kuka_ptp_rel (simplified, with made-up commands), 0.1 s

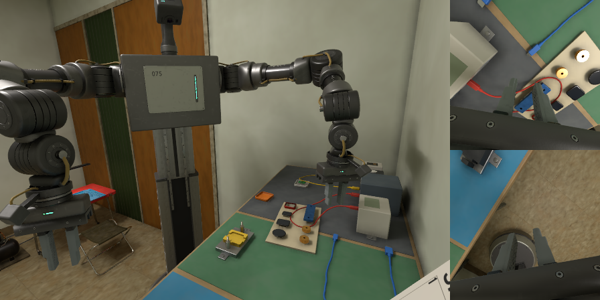R joints 89 39 -105 94 -71 -6 147, 552 -310 986, 8 0 -100, -5 -100 0, 27. L joints 95 39 -125 84 -62 9 -63, 539 387 957, -7 2 -100, -30 -95 0, 26. Torso joints 866. Base. Camera 1020 -136 1284, -91 33 -23, 35 94 -4

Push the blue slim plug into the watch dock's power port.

R: PTP_REL {A1 0.24, A2 0.02, A3 0.08, A4 0.16, A5 -0.25, A6 0.14, A7 0.15}
L: PTP_REL {A1 -0.66, A2 -2.00, A3 0.14, A4 -2.53, A5 -0.16, A6 0.33, A7 -9.68}
SET_torso({t1 -2.2})
